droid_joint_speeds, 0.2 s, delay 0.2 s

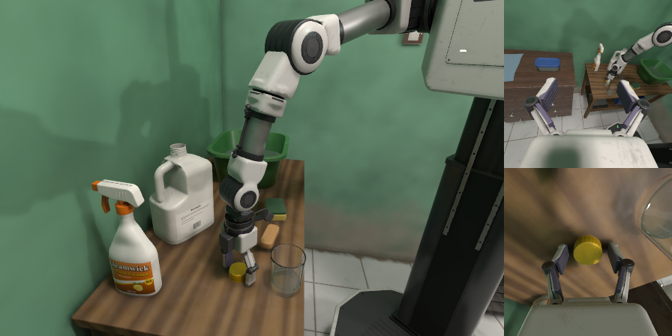R joints 80 1 61 0 -18 -11, 566 -254 16, 0 0 -100, -17 98 0, 68. L joints 148 52 117 61 -37 41, 545 279 524, 51 -81 -27, -82 -56 14, 96. Torso joints 807. Camera 849 184 517, -53 -74 -40, -82 58 2

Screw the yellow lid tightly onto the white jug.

[0.00, 0.01, 0.03, 0.07, 0.05, -0.07, 0.71, 0.00, 0.00, 0.00, 0.00, 0.00, 0.00, 0.00, 0.000]
